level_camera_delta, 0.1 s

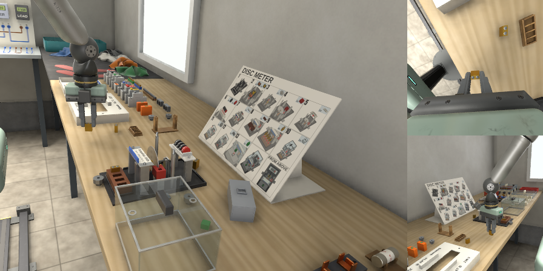R -329 346 863, 0 100 0, 98 0 20, 20. Base. Camera 414, 4 38 92, 99 -10 0

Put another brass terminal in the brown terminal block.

R532487452500493500491 B500500500
